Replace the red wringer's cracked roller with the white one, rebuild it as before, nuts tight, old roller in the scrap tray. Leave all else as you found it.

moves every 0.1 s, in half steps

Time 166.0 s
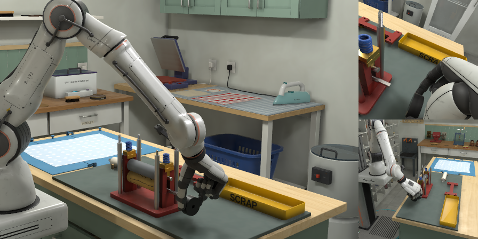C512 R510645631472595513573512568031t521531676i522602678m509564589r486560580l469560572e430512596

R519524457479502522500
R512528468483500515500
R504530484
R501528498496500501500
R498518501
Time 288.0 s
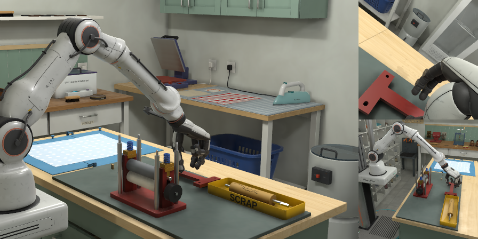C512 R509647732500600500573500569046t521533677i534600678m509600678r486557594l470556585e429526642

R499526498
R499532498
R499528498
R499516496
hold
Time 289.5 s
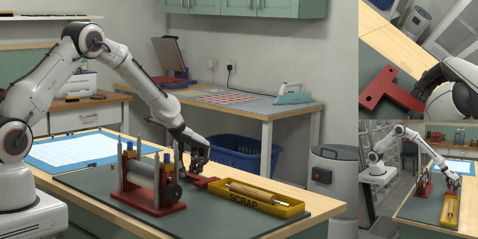C512 R509654732500600499573501569025t521545676i533591677m509591677r486557591l470556582e432529644

R500494500t503530489r500500496l501501496
R499478498t503530489i498484495m499484494r500500496l501501496
R499458498r500500496
R499432498r500501496l500501497
R500414500r500501496l500501497
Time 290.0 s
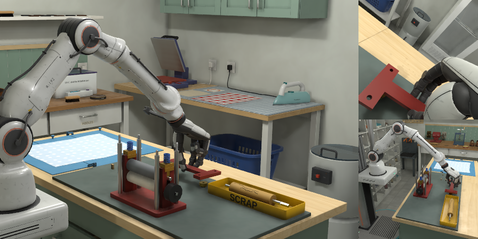C512 R509645732500600499573501569024t521545676i533591677m508590677r486557585l470557577e429526642

R500406500
R499408498r499501497l500501497
R496406495
R495404489r499502498l500501498
R488408478
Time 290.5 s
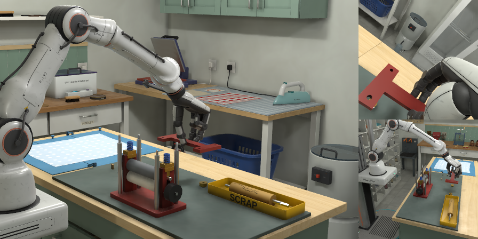C512 R508621730500600499573500569024t521545676i533591677m508590677r486559581l469559573e423518635

R481412468
R473422454r500502498
R465430441
R457446429
R450460418
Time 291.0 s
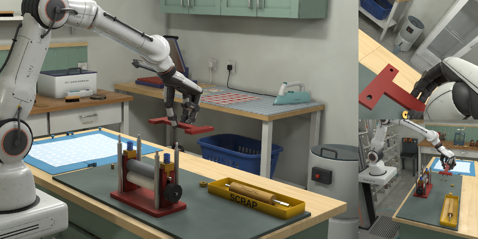C512 R499603716501600500573500569024t521545676i533591677m508590677r486561579l469559573e411507621

R447474413499502502500
R446482409
R445486407
R446488409
R444488410
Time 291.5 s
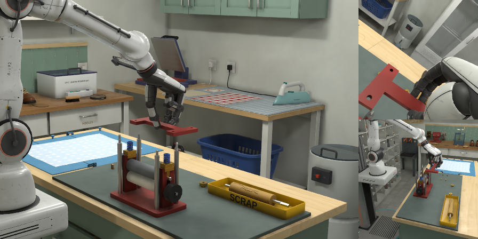C512 R485599692501600501573499568024t521545676i533591677m508590677r486561579l469559573e392501603

R447488415
R454492425
R465498441
R480510464
R493520483496502501500
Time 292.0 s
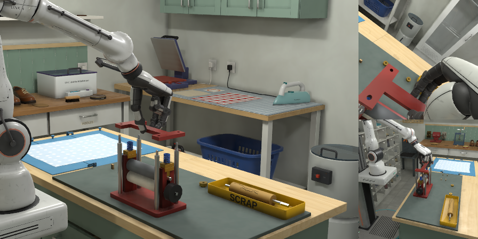C512 R475600677500600500574500568024t521545676i533591677m508590677r486561579l469559573e378501591

R498516494
hold
hold
hold
R497500497500498500500
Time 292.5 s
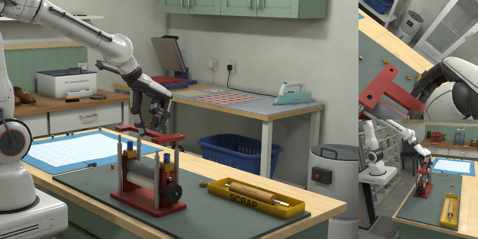C512 R475602676500600499574501567024t521545676i533591677m508590677r486561579l469559573e379501591

R495502495
R495502495501498498500
R495500497
hold
R498500499
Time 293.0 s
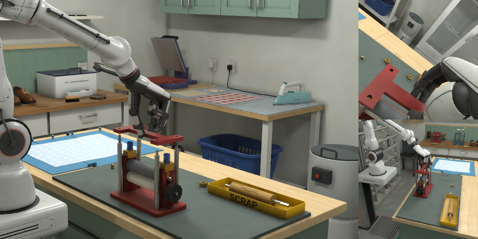C512 R474603676501600499573500568024t521545676i533591677m508590677r486561579l469559573e377501590

R499504498
R499508498t502530489m500484493
R499508498
R499506498
R499506498
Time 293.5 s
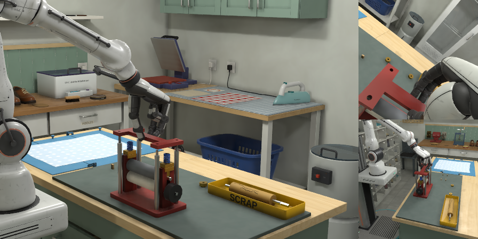C512 R474605676501600499573500568024t521545676i533590677m509590677r486561579l469559573e378501591

R499508498
R499508498
R499508498
R499508498
R499508498
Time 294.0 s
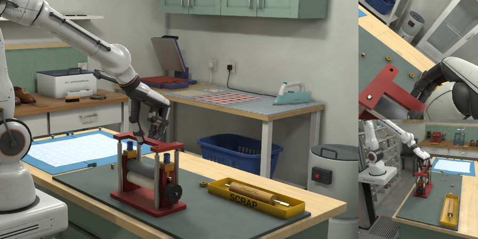C512 R474608676501600499573500568024t521545676i533590677m509590677r486561579l469559573e379501592

R499508498
R499508498
R499508498
R499506498
R499506498
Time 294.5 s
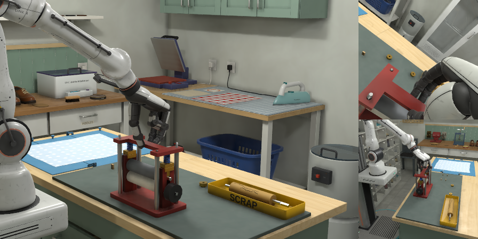C512 R474611676501600499573500568024t521545676i533591677m509590677r486561579l469559573e380501593

R500504500
R499496498
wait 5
Rt502528490m499485494
R500500500t501514496i499493498m500493497
Rt500499500i500501500m501500500
Rm500501500
Rt500499500i500502500m500502500
Rt500499500i500502500m499502500
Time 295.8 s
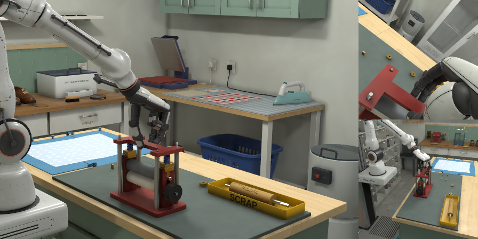C512 R474611676501600499573500568029t521543676i533593677m509593678r486561579l469559573e381501593

Rt500497500i500503500m500503500
Rt500492500i500506500m500505500r500497504l501498505
Ri500504500r500497509l500498505
R499498498r500498506l501497505
Rr500499503l501499506
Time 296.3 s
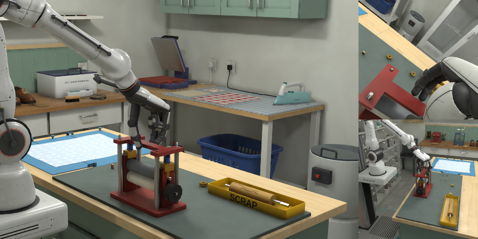C512 R474611676501600499573500568042t521535676i534598677m509598678r486558587l469556578e381501593

Rr500500503l501499506
hold
R500486500r500500503
R500468500r500500503l500500501
R500448500r500500503
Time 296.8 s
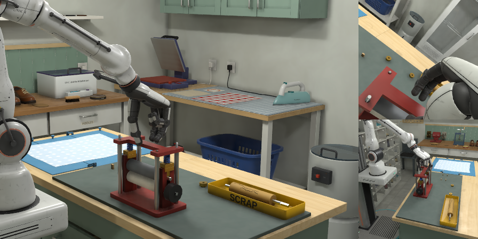C512 R474607676501600499573500568042t521535676i534598677m509598678r486557592l469555584e379501592

R502434499500498500500r500500503
R513446509500494500500l501500501
R526474520500490500500
R543510536501486502500i500500501
R559532548501480502500
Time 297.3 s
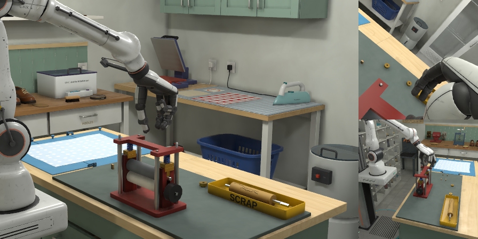C512 R481600682501600500566500575042t521535676i534598678m509598678r486557594l470555585e382501594

R572548557500476500500
R575554560502476499500
R575554560502474499500
R575552560504474499500
R574550558504474499500
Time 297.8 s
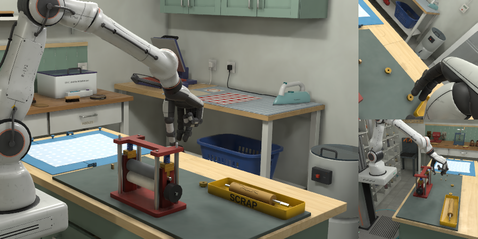C512 R501614699499600499546502589042t521535676i534598678m509598678r486557594l470555585e410505613

R575552560504474499500
R573550561503476497500
R573552561503476497500
R564560553504478499500
R551574540504482499500
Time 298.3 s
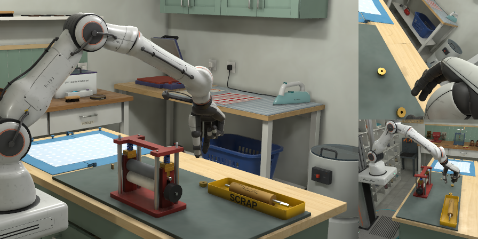C512 R519629715499600498525502597042t521535676i534598678m509598678r486557594l470555585e436522628

R532584524503490497500
R513592509
R500580500
R497560497
R499532498
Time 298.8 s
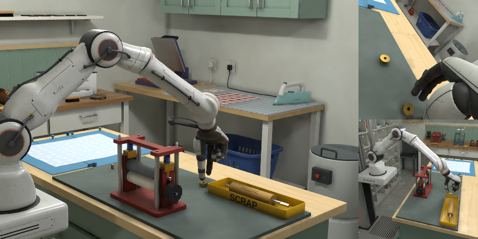C512 R522650717500600499522501598042t521535676i534598678m509598678r486557594l470555585e445534634

R499512498502500499500
hold
hold
Rt500499501i500499500
R498502499t500501500i500498499
R496506499t501508499i500495499m499496499r500500497l500500498
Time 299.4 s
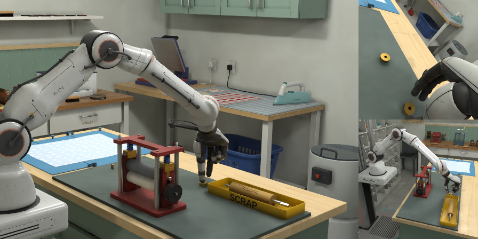C512 R522650717500600500522500598042t521534677i534597678m509598678r486557594l470555585e446535634

R496510499t500502500i501500500m500499500r499500500l500500499
R498510499i500502500r500500501l500500501
R497508497l500500501
R497508497
R498508499t500499500
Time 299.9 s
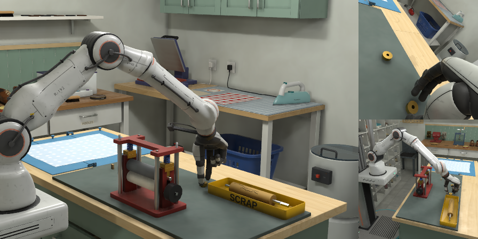C512 R521653717500600500522500598039t521536677i534597678m509597677r486557594l469555585e446535635

R499508498
R499506498499500498500
R499504498
R498504501
R498506499
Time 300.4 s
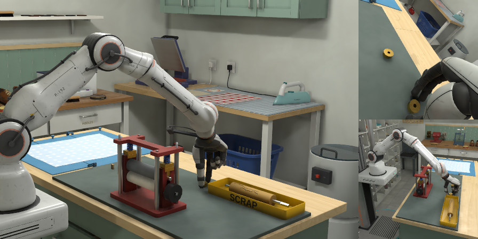C512 R522656717500600500522500598040t521536677i534597678m509597677r486557594l469555585e447536635

R499506498
R499506498
R499504498
R498502499
R498498499
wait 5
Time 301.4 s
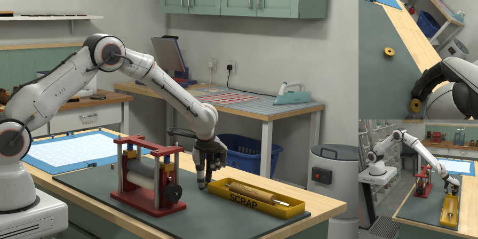C512 R522657717500600500522500598040t521536676i534597678m509597677r486557594l469555585e447537636

Rt500504500i500497500m500496500
Rt500510500i500491500m500491500
Rt500512500i500489500m500489500
Rt500511500i500489500m500490500
Rt500500499i500502500m500501499r500500499
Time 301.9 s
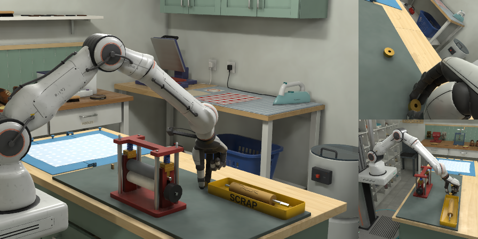C512 R522657717500600500522500598022t521544678i534586678m509588679r486557594l469555585e447537635

Rt501507497i499502499m499499498r500500496l501501497
Rt501513495i499499498m499496497l501501496
Rt501513496i499496498m499494497r500500496l501501496
R499490498t501513497i499493499m500491497r500500496l501501496
R499474498t500508498i500496499m500493498r500500496
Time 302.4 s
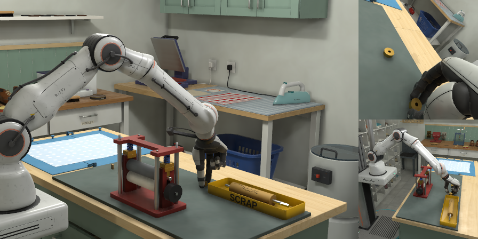C512 R522656717500600500522500598020t522547676i533588677m509589677r486557588l470557579e447537635

R499450498t500507498r500501496l500501497
R496426495500498500500m500494498r499501496l500501497
R493414490500492500500r499501496l500501497
R488408480500486500500t500510498r500501496l500501497
R485410467501480502500t500512497i499496499m500493497r500501497l500501497
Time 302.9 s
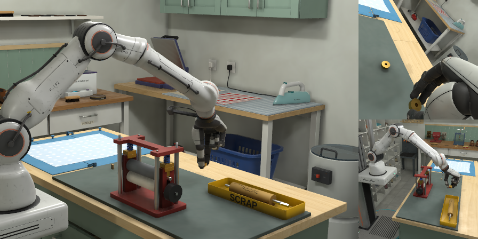C512 R520636714501600500515499599021t522546676i534587677m509588677r486559582l469559574e441528631

R479414454499470502500t500514496m500492497r500502498
R473420439499460502500r499502498
R466430431499454502500t500514496i499494499m499491497l500500499
R463438421499448502500r499501499
R459442414499444502500
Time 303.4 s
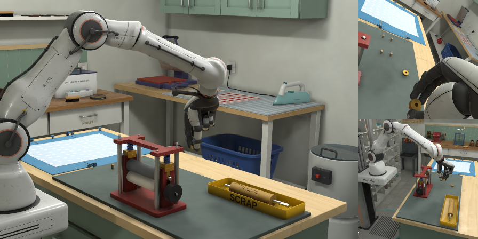C512 R512617696502600501474499597020t522547676i533587677m509588678r485560579l468559572e437521622

R461446413497444503500
R459448414497442503500
R459448414495442505500
R459446414495444505500
R464452423495448504500
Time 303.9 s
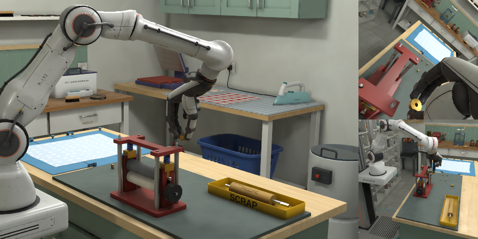C512 R502603673502600502429500571020t521546676i533587677m508588678r485561579l468559572e434517616

R470464438495458504500
R479480454495470505500
R487504475495482505500
R492518488
R496514495497496503500
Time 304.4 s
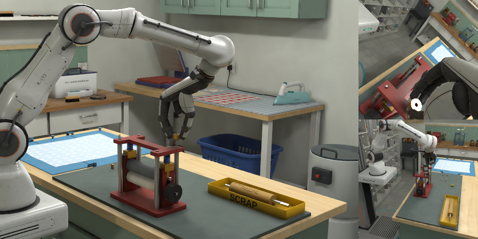C512 R498601665501600500417500555020t521546676i533587677m508588678r485561579l468559572e434516614

hold
R498496499
hold
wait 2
R498500499501502502500
R499504498502502501500
